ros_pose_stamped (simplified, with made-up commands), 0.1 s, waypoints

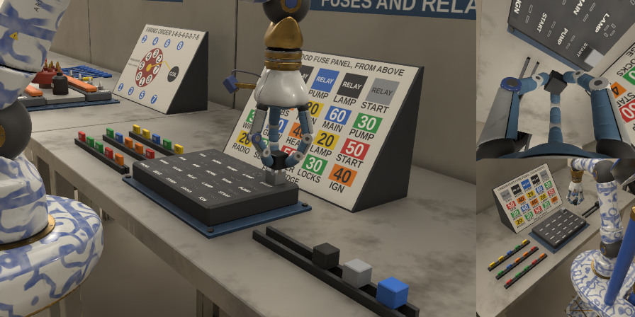R 457 -205 1000, 0 0 -100, 100 0 0, 27, tips 0 -20 145, 20 11 146, -19 10 146. Base. Camera -113 -846 1258, 58 76 -29, 80 -60 3
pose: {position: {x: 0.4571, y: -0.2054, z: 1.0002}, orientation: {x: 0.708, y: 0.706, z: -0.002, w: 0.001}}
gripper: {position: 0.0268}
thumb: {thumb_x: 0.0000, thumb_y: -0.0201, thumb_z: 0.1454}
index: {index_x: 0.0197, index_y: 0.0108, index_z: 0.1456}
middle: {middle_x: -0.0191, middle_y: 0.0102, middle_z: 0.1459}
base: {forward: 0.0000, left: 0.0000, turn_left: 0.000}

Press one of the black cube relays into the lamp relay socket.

pose: {position: {x: 0.4860, y: -0.1407, z: 0.9998}, orientation: {x: 0.707, y: 0.707, z: -0.002, w: 0.000}}
gripper: {position: 0.0119}
thumb: {thumb_x: 0.0000, thumb_y: -0.0104, thumb_z: 0.1412}
index: {index_x: 0.0046, index_y: 0.0034, index_z: 0.1383}
middle: {middle_x: -0.0037, middle_y: 0.0030, middle_z: 0.1386}
